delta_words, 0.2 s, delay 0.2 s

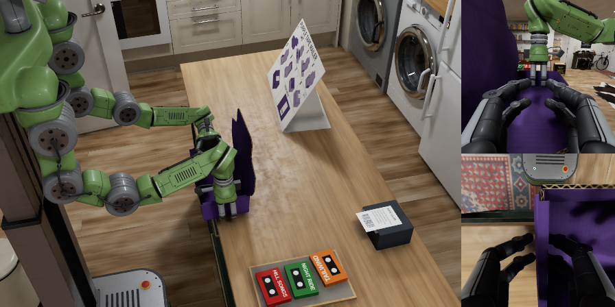R -82 1218 1107, -1 100 3, -21 -4 98, 11, tips 19 -14 144, 18 13 143, -18 13 143, -18 -13 143. L -118 1150 1283, 21 4 -98, -98 0 -21, 22, tips 19 19 146, 18 -19 147, -18 -19 147, -18 19 147. Base. Camera 2112, -4 66 75, 100 5 0

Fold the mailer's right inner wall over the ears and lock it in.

R right 0 close 2t500501500i500498499m500499500r500500500 L right 1 down 8 near 13 tipnear 1 open 1t500500500i500500500m500500500r500500500 B500500500
